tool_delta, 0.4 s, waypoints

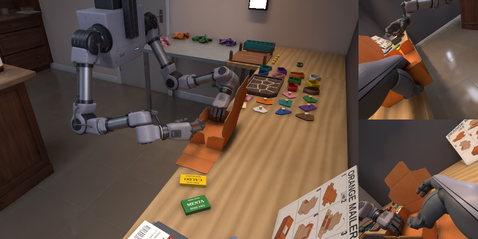R 59 584 962, 54 17 83, 84 -13 -52, 64, tips 14 7 124, 24 86 125, 5 87 126, -11 40 66, -27 38 59. L 184 711 1202, -12 99 -7, 44 11 89, 5, tips 15 -40 123, 22 -60 124, 5 -60 124, -12 -61 121, -32 -65 109. Base. Camera 1551, 0 51 86, 100 0 0

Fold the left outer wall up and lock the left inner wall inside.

R500500500500500500501t499500500i500500500m500500500r500500500l500500500 L500501505501502500495t500494498i500505499m500503499r500501500l500499500 B500500500
